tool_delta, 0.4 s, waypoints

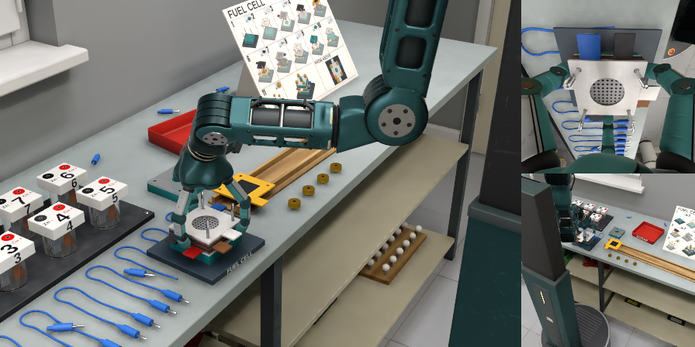R -95 689 1085, 0 100 0, 42 0 -91, 100, tips 0 -61 153, 51 30 152, -48 28 153. Base. Camera 744, 0 48 88, 100 0 0

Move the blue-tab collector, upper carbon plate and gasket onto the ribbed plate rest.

R500500500500500500479t500514500i483489499m513492498 B500500500
